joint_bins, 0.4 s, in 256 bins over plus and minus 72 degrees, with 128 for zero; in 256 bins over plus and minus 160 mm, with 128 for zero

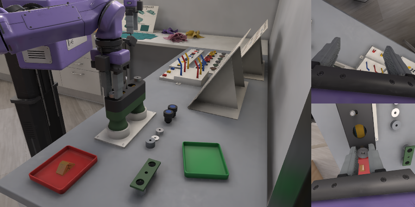R joints 141 90 49 130 -43 -121 -170, 372 -346 1006, 0 0 -100, 95 -32 0, 25. L joints 142 40 68 123 100 99 -138, 345 98 1114, 0 0 -100, 0 100 0, 94. Torso joints 748. Base. Camera 546 -909 1269, -8 89 -46, 99 10 2

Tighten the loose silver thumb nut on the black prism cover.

128 128 128 128 128 128 158 51 128 128 128 128 128 128 128 255 128 128 128 128
